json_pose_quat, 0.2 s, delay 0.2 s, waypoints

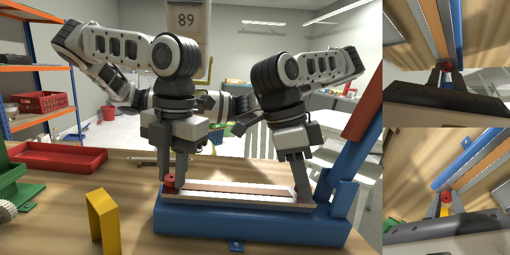R 450 -9 98, -1 0 -100, 49 87 0, 26. L 449 235 102, 17 38 -91, -91 41 0, 27. Base. Camera 742 23 295, -95 -1 -32, -3 100 7
{"right": {"position": [0.450, -0.009, 0.098], "rotation": [0.003, -0.253, -0.968, 0.000], "gripper": 0.026}, "left": {"position": [0.449, 0.235, 0.102], "rotation": [0.180, -0.532, 0.819, 0.117], "gripper": 0.027}, "base": [0.000, 0.000, 0.000]}

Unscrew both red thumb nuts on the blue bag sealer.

{"right": {"position": [0.451, -0.009, 0.098], "rotation": [0.000, 0.190, -0.982, -0.004], "gripper": 0.000}, "left": {"position": [0.451, 0.234, 0.101], "rotation": [0.112, -0.834, 0.509, 0.183], "gripper": 0.000}}
